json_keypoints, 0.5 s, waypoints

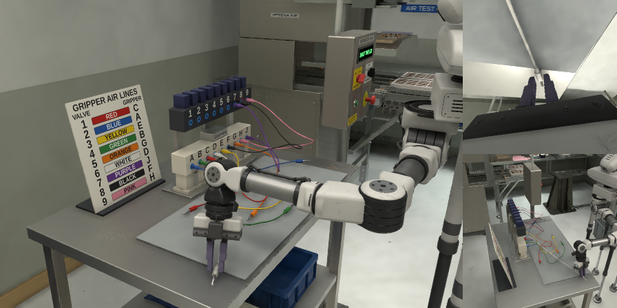R 686 366 27, -4 29 -96, -98 -18 -2, 17. Base. Camera 346 1189 652, 32 -88 -35, -94 -34 0
{"arm": {"points": [690.2, 331.2, 142.3, 703.9, 368.9, 27.7, 667.9, 362.2, 27.0]}, "base": [0.0, 0.0, 0.000]}

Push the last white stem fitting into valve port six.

{"arm": {"points": [690.8, 329.5, 133.3, 696.5, 365.6, 18.6, 676.8, 361.9, 18.2]}, "base": [0.1, 0.0, 0.000]}
